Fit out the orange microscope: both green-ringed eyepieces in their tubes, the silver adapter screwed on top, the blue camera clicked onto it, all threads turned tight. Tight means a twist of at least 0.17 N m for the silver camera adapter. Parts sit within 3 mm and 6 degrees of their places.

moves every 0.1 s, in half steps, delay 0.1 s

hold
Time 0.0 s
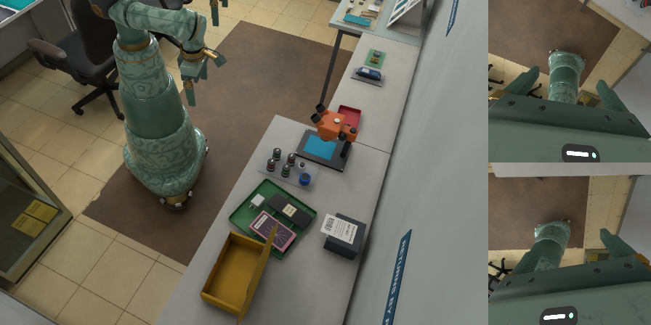C554 R468681449500600500477500403110e407630486 L484667531501600500478500402110e461619599

Re494502489
Re485504474
Re481504466
hold
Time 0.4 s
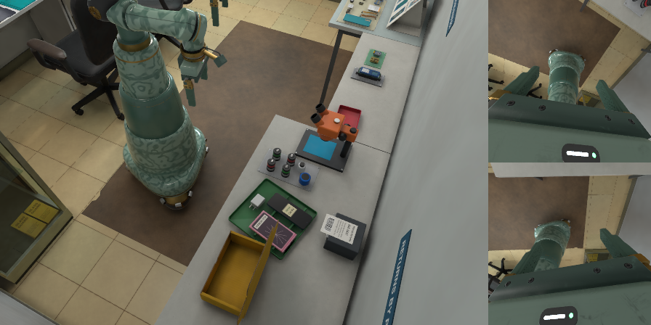C554 R468681449500600500477500403110e406631484 L484667531501600500478500402110e461619599

hold
R498498501
hold
hold
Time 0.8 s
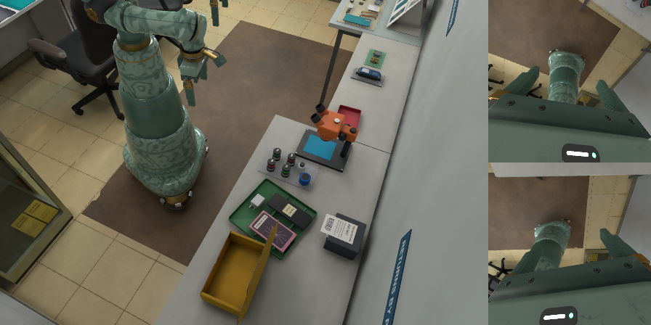C554 R468681449500600500477500403110e404631481 L484667531501600500478500402110e461619599

hold
B501499499
B503497496
B506494491
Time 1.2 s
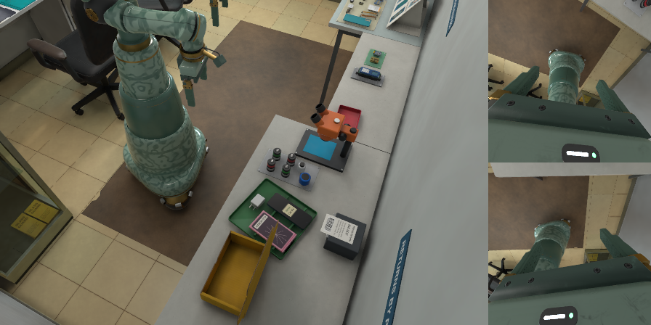C554 R468681449500600500477500403110e404631481 L484667530501600500478500403110e461619599

B510490487
B513487483
B516484479
B518482475
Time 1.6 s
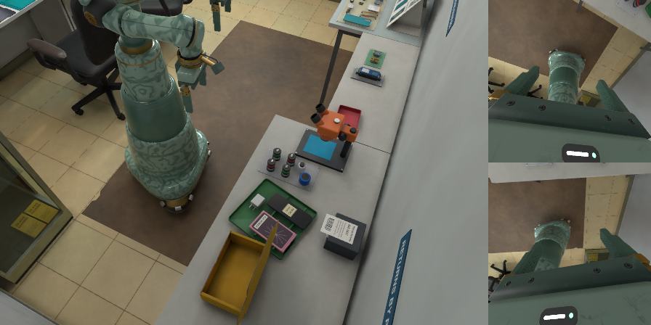C554 R467681441500600500473500404110e405631476 L487667521501600500474500404110e466619592

B521479472
B523477469
B525475465
B527473463
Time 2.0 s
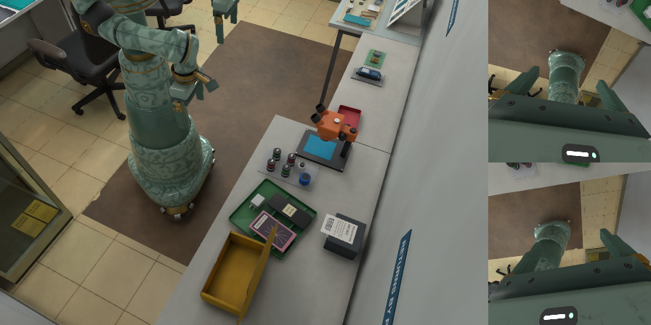C554 R465681424500600500465500406110e406631465 L491667503501600500466500406110e475619576

B528471461
B529469460
B531468457
B532467456
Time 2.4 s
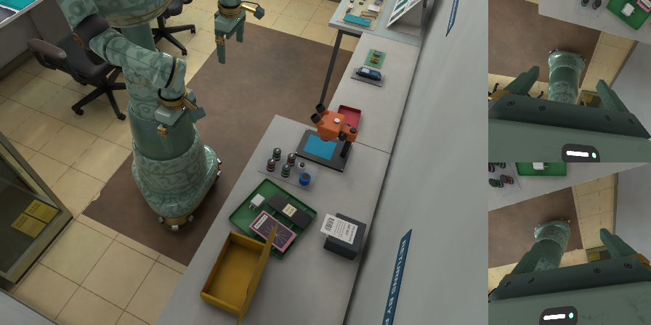C554 R459681402500600500454500411110e405631451 L495667477501600500455500411110e487619553

B532467456
B532466456
B532467456
B531467457
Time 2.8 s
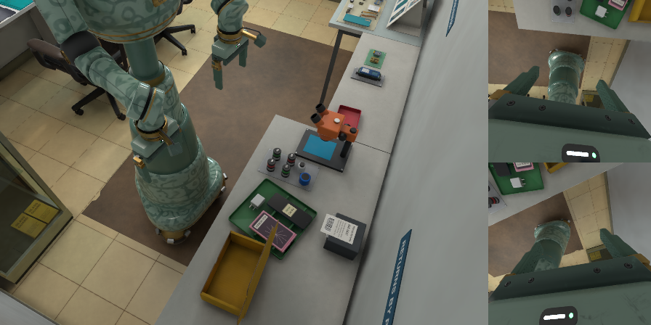C554 R450681378500600500443500418110e402631433 L495667448501600500444500417110e497619524

L498498501 B531468458
B530469459
B529471460
B527473463
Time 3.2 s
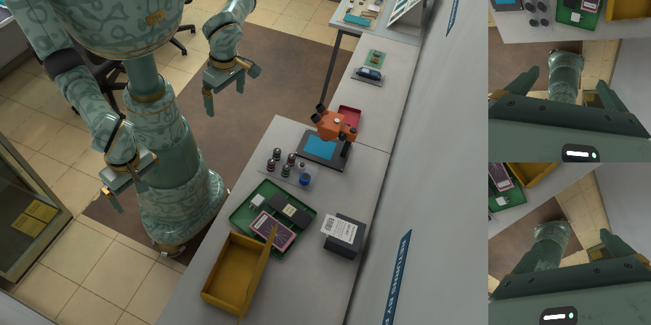C554 R438681357500600500433500425110e398631417 L491667420501600500434500425110e503619495

B526474465
B523476468
B521478471
B519481474
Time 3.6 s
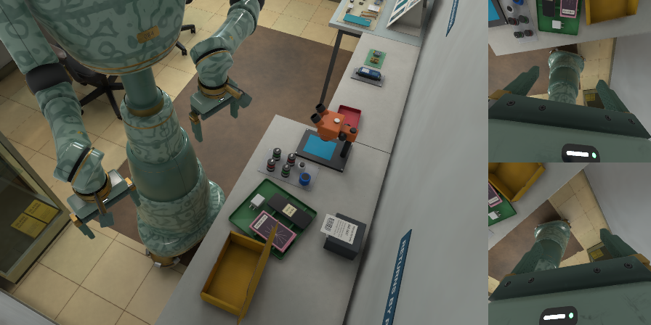C554 R427681341500600500426500432110e393631404 L486667399501600500427500432110e505619471

B517483477
B513487482
B510490486
B507493490
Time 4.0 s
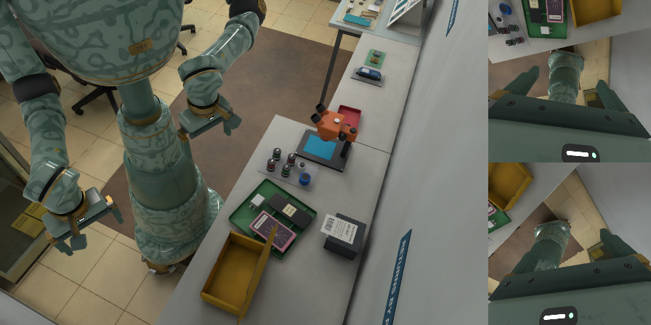C554 R419681331500600500422500437110e388631396 L482667385501600500423500437110e505619456

B505495494
hold
hold
hold
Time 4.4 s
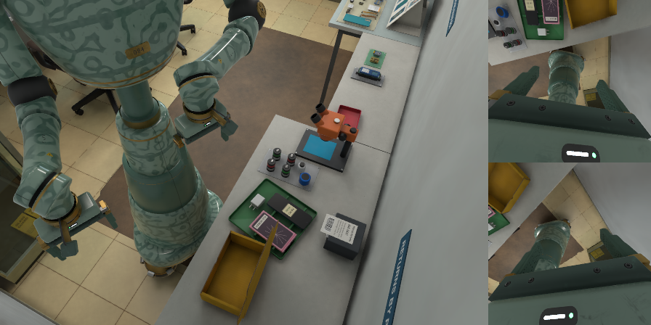C554 R417681329500600500421500438110e387631394 L481667382501600500422500438110e505619451

hold
hold
hold
hold
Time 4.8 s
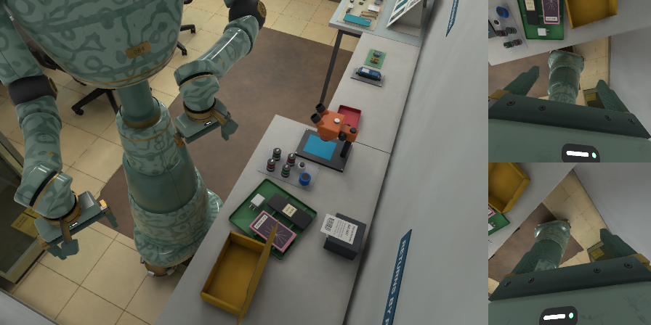C554 R417681329500600500421500438110e387631394 L481667383501600500422500438110e505619451

L502500503500498503500
L509502508499496506500e496510518
L518506516497492510500e492518532
L530510525497488512500e490524549
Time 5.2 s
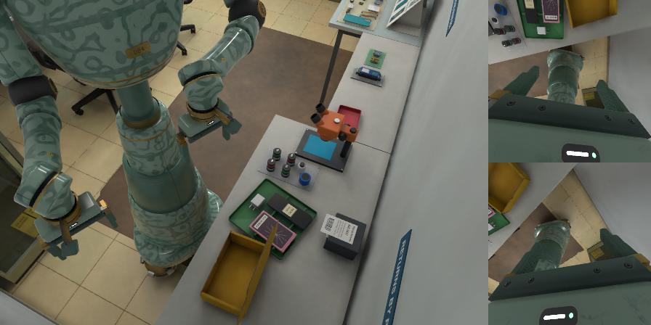C554 R417681329500600500421500438110e387631394 L482667384498600499423498436110e505619452

L544514534497486515500e489526560
L561522549497482515500e486526572
L578526566497478512500e483526585
L593530585498476507500e480522595
